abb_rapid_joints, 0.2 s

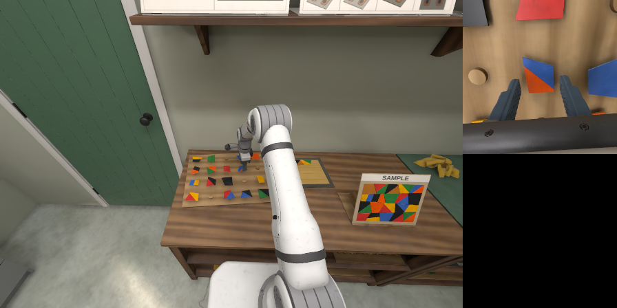R joints -10 56 81 0 42 -90, 682 108 823, 0 0 -100, 98 18 0, 48. Torso joints 533. Base. Camera 6 153 1568, 72 2 -70, 3 -100 0
MoveAbsJ [-9.9,56.2,81.4,-0.3,42.4,-90.3], vmax, fine, tool0;
g_MoveTo 48.4;
Set_torso [532.9];
Set_base [0.0,0.0,0.0];

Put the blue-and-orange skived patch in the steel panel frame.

MoveAbsJ [-9.9,56.6,81.2,-0.2,42.1,-90.4], vmax, fine, tool0;
Set_base [0.1,0.0,0.0];
